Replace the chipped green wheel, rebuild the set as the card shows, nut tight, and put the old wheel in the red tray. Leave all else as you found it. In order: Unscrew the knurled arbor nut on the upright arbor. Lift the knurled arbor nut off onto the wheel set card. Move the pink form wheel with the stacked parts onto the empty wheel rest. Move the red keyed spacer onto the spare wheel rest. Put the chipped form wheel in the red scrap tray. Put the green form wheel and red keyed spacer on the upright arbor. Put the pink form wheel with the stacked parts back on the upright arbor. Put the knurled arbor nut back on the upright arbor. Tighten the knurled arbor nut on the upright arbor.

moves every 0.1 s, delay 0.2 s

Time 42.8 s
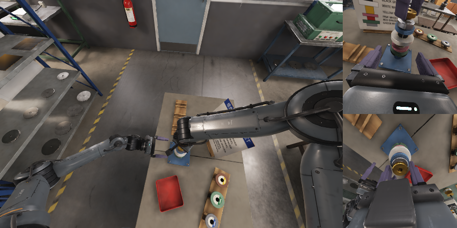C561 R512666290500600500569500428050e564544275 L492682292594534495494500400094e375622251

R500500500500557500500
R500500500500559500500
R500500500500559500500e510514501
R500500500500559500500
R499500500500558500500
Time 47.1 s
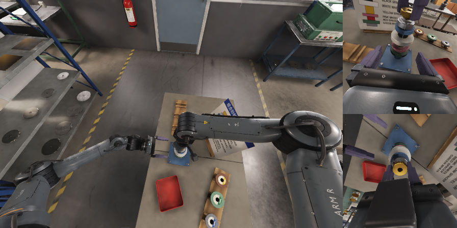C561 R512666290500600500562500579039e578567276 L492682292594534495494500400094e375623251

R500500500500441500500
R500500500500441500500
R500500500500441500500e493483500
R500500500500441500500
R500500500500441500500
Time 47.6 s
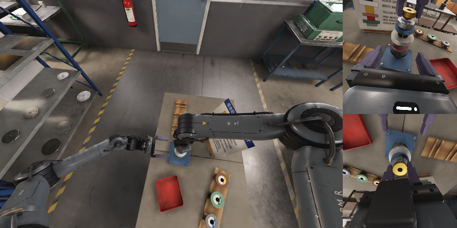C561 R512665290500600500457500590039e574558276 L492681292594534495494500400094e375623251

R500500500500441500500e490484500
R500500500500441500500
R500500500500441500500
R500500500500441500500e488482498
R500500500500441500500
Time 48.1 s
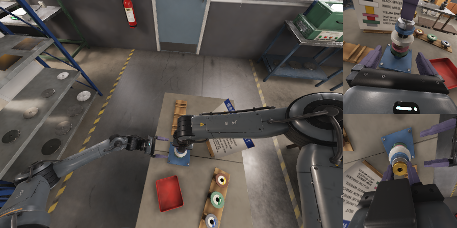C561 R512666290500600500400500500039e569551276 L492682292594534495494500400094e375623251

R500500500500441500500
R500500500500441500500e486483497
R500500500500441500500
R500500500500440500500e489489498
R500500500500440500500e495495499
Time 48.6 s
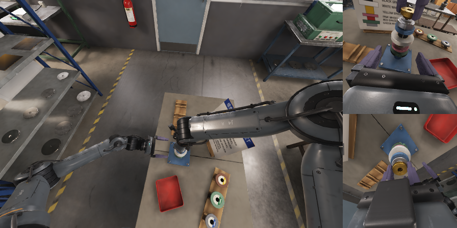C561 R512665290500600500456500410039e561541274 L492681292594534495494500400094e375623251

R500500500500441500500e501501500
R500500500500442500500e501500500
R500500500500446500500e507507502
R500500500500454500500e508508502
R500500500500473500500
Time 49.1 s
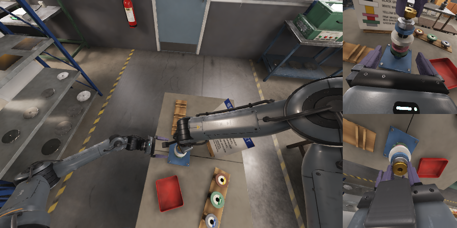C561 R512666290500600500560500420039e562541274 L492682292594534495494500400094e375623251

R500500500500490500500
hold
hold
R500500500500501500511
hold
hold
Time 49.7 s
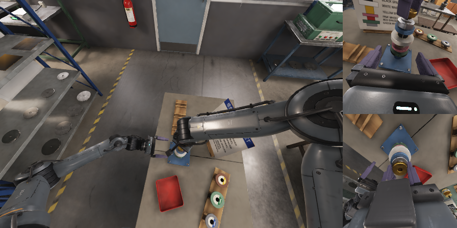C561 R512665290500600500578500437039e562542275 L492682292594534495494500400094e375623251

hold
hold
hold
R500500500500503500500
R500500500500519500500
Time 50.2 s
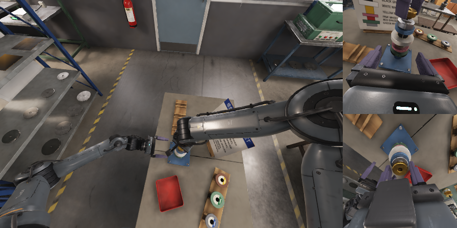C561 R512665290500600500577500437050e562542275 L492682292594534495494500400094e375623251

R500500500500538500500
R500501500500551500500
R500500501500557500500
R500500500500559500500
R500500500500559500500e512514501
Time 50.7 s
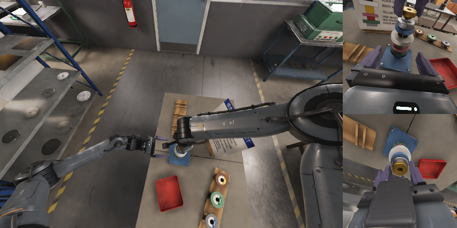C561 R512666290500600500527500404050e568548276 L492682292594534495494500400094e375623251

R500500500500558500500
R500500500500558500500
R500500500500559500500
R500501500500559500500e508513500
R500501500500559500500
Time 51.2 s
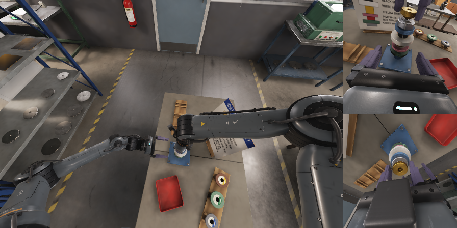C561 R512665290500600500425500434050e574557276 L492681292594534495494500400094e375623251

R500500500500559499500
R500500500500559500500
R500500500500559500500
R500500499500559500500e504513499
R500500500500559500500e501507500 Le501500500
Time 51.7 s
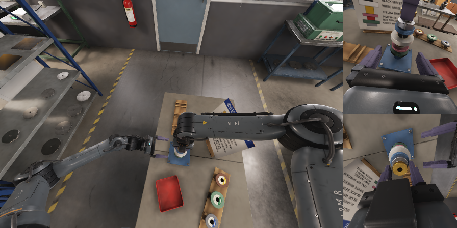C561 R512665290500600500408500539050e578565276 L492681292594534495494500400094e375623251

R500500500500559500500e500500500
R500500500500559500500e500502500 Le500498500
R500500500500559500500e498498500 Le499499501
R500501500499559500500e500501500
R500500500500559500500e500500500
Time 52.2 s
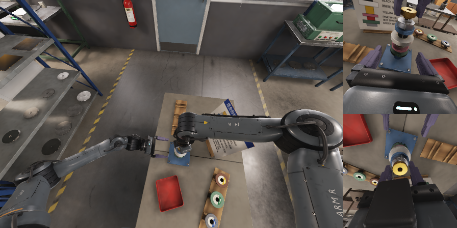C561 R512666290500600500495500600050e578568276 L492682292594534495494500400094e375623251

R500500500500558500500e500499500
R500499500500553500500
R500500500500546500500
R500500500500528500500
hold
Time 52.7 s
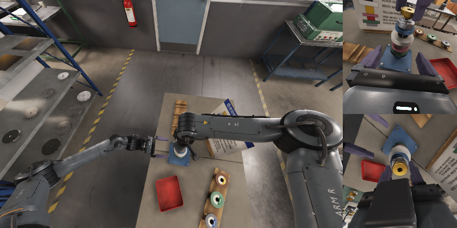C561 R512666290500600500585500553050e579570276 L492682292594534495494500400094e375623251

R500500500500501500500
hold
R500500500500500500460
R500500500500500500460
R500500500500500500460
hold
R500500500500500500461
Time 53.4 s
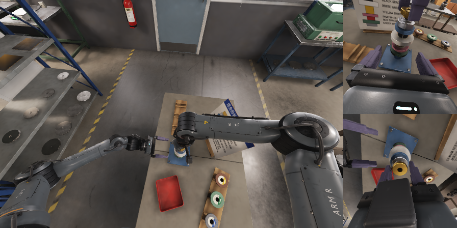C561 R512666290500600500592500539044e579571275 L492682292594534495494500400094e375623251

hold
hold
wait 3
R500500500500480500500e498492501
R500500500500459500500
R500500500500449500500
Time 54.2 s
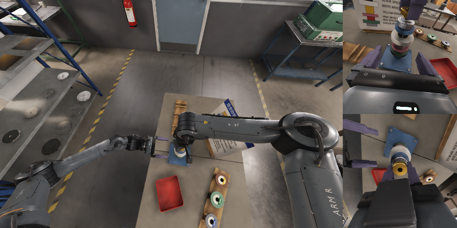C561 R512666290500600500591500542039e578569276 L492682292594534495494500400094e375623251

R500500500500444500500e495485501
R500500500500441500500
R500500500500440500500
R500500500500441500500e494483500
R500500500500441500500
